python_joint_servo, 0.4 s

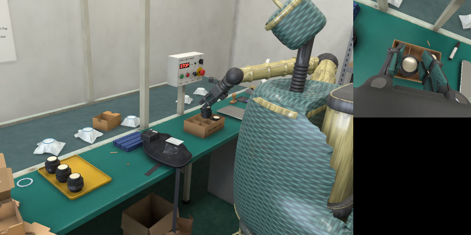R joints 130 69 54 136 64 61 66, 650 -275 934, 64 10 -76, 14 -99 -1, 42. Torso joints 508. Base. Camera -347 876 1462, 67 -63 -38, -67 -74 4
arm.servo_j([2.268, 1.212, 0.935, 2.376, 1.117, 1.057, 1.149])
arm.gripper.move(0.042)
torso.move(0.508)
base.move(0.000, 0.000, 0.000)

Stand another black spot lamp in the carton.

arm.servo_j([2.277, 1.281, 0.906, 2.378, 1.099, 1.074, 1.114])
arm.gripper.move(0.032)
